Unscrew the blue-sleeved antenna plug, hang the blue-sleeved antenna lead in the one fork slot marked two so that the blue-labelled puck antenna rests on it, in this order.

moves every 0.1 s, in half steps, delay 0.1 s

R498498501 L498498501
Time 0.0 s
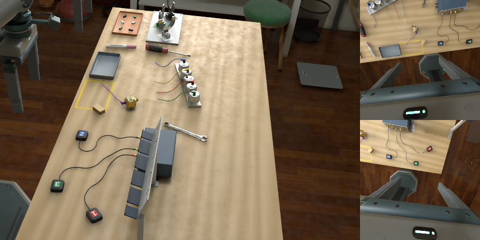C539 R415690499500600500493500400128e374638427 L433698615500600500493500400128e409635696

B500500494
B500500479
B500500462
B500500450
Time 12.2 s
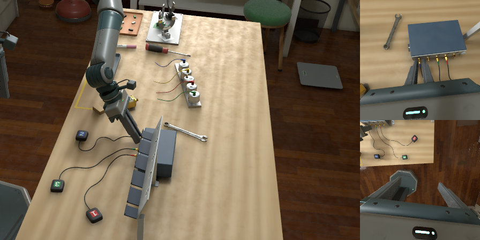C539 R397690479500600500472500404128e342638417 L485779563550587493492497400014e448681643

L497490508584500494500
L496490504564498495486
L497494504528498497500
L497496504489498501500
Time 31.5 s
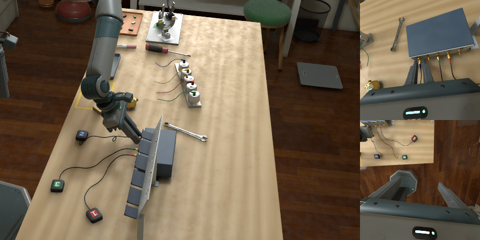C539 R397690479500600500472500404128e342637417 L484779564552584517492525404014e449674622

L496494504528498497500e490514445
L496498502489500501500
L496500500451500505500
L496500497425500506500
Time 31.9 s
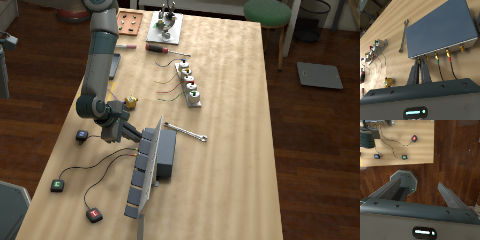C539 R397690479500600500472500404128e342637417 L484778564553578534493544410007e448675613

L496500496410500507500
L496498496405500507500
L495498494403498508500
L496496496406498509500
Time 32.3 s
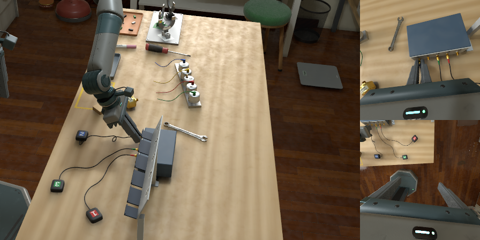C539 R397690479500600500472500404128e341637417 L484779563550586497491501400007e449677638

L496494496420500509500
L495494498437500507500
L496494500462500504500
hold
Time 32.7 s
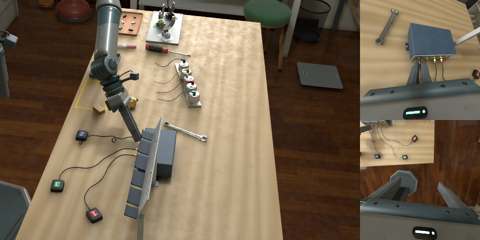C539 R397690479500600500472500404128e341637416 L484778562547577457492455411007e441689666

L496496502
hold
hold
L496498502515500499510
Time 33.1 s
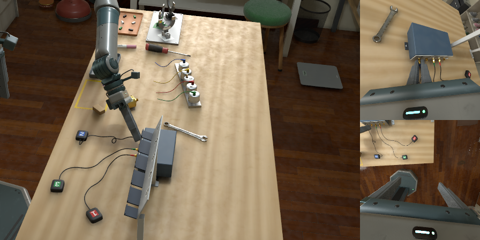C539 R397690479500600500472500404128e341637416 L484778562546574451493448415007e439692671

L497498504532500497507
L496500504558500495500e549432388
L496502506578500494500
L499502507590500493500
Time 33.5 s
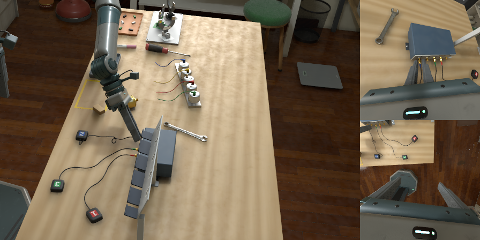C539 R397690479500600500472500404128e341637417 L484778562547579462492460408014e442687663

L501498511599498493500
L499496512601498492500
L498492510598498491500
L496490509586500493500
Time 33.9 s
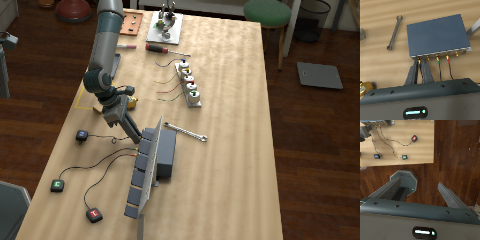C539 R397690479500600500472500404128e342637417 L484779563551585512492518402014e449675623

L496490504564500494486
L497494504526500498500
L496498502489498501500
L498500501451498505500
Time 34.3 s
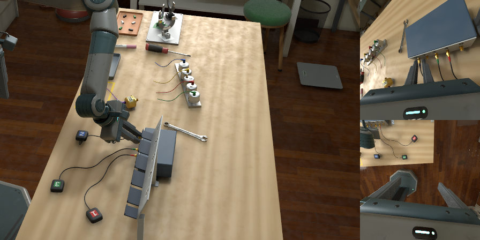C539 R397690478500600500472500404128e342637417 L484778564553576537493548413014e447676607

L499502498425500506500
L498500496410500507500
L499500494403500508500
L499498494403500508500
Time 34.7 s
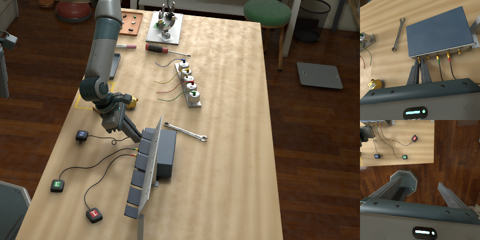C539 R397690479500600500473500404128e342637417 L484778563551585509492516402007e449675629

L499496494405500507500e454570693
L498496496419498507500
L499496498440498506510
L498496501477498503507
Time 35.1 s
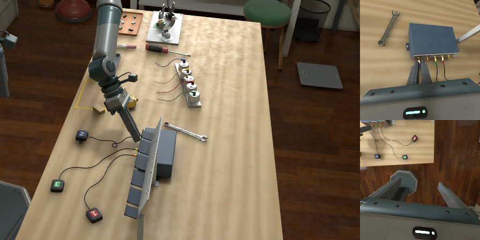C539 R397690479500600500472500404128e341638416 L484778562547578460492458410007e441688666

L499498503513500500500
L498500501549500495500
L497502504575500494500
L498500505590500493500e550418300
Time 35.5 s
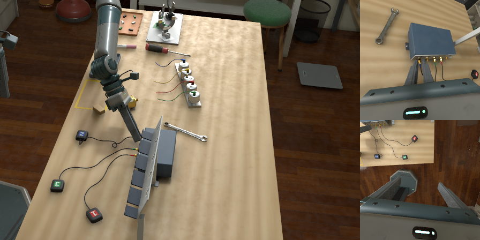C539 R397690479500600500472500404128e341637417 L484779562547581466492465407014e445683657

L498496510599500493500
L499494512601500492500
L497492513599498493500
L497490508586498493500
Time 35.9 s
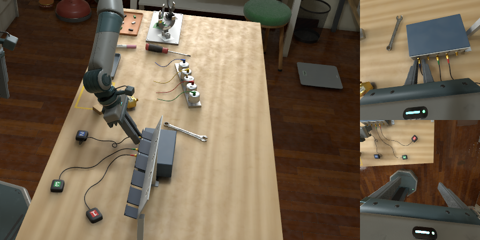C539 R397690479500600500472500404128e342637417 L484779563551586505491511401014e449674631

L496490504564498495486e480528362
L496494504528500497500e491524451
L496498504489500501500
L499500503451500505500
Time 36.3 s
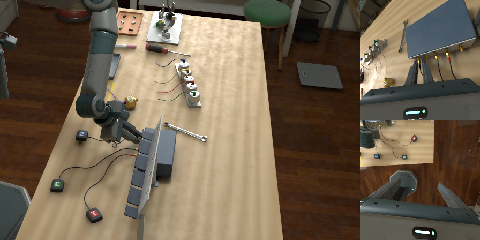C539 R397690478500600500472500404128e342637417 L484778564553576538493548413014e447676607

L497502499425500506500
L498500496410500507500
L497496495403500508500
L496496493403498508500
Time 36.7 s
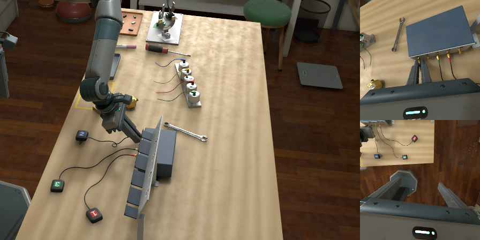C539 R397690479500600500472500404128e342637417 L484779563551586509492516402007e449676629

L497494495405498507500
L498494496419498507500
L497492499438500506510
L498494501477500503507
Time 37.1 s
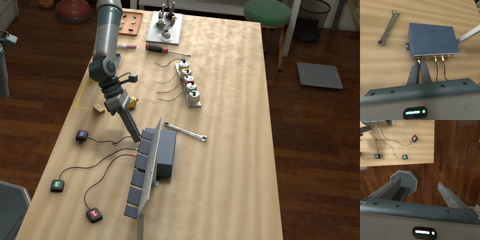C539 R397690479500600500472500404128e341637416 L484779562547579460492458409007e441689666

L496496502513498498500e514480470
L498500501549500495500
L499500503575500494500
L499500507592500492500
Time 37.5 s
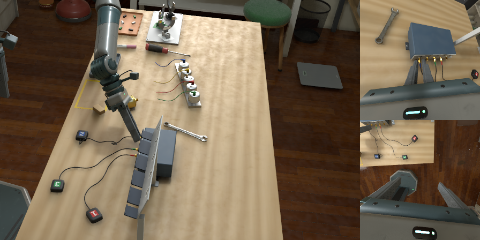C539 R397690479500600500472500404128e341637416 L484779562547579462492460409014e443686663

L498496510599500493500
L497494513601498492500
L497492513599498493500
L496492509586498493500
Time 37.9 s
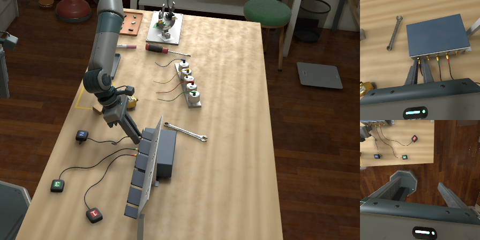C539 R397690479500600500472500404128e342637417 L484779563551586505491511401014e449675631

L496490504564500495486
L496492502526500498500
L496498502487500502500
L497500499451500505500
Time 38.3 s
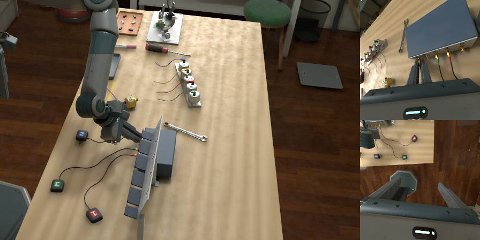C539 R397690478500600500472500404128e342637417 L484778564553576538493549413007e447676607

L496500497425500506500
L497500495410500507500
L497498495405498507500
L496496493403498508500
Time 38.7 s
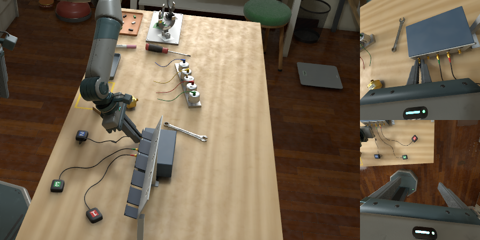C539 R397690479500600500472500404128e341637417 L484779563551586503491508401007e449676638

L496496493406498509500
L496494496419498507500
L496494497440500506510
L496496502477500503507e483520538
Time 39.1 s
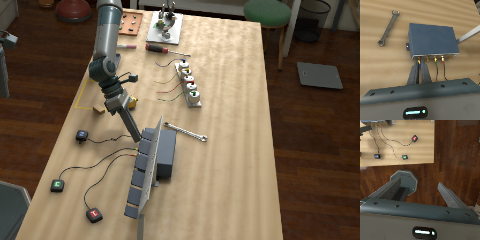C539 R397690479500600500472500404128e341638416 L484779562547580463492462408007e443686662

L496496502513500500500
L499498503550500497500
L498502505575500494500
L499500507592500492500
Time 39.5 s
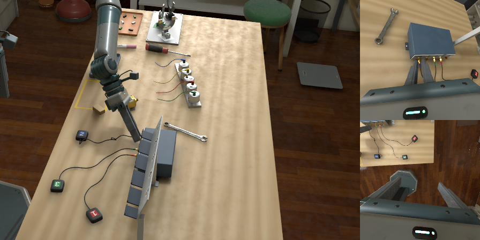C539 R397690479500600500472500404128e341637416 L484778562547580462492460409014e443686663

L499498512599498493500
L497496513601498492500
L497492513598498491500
L496492509586498493500
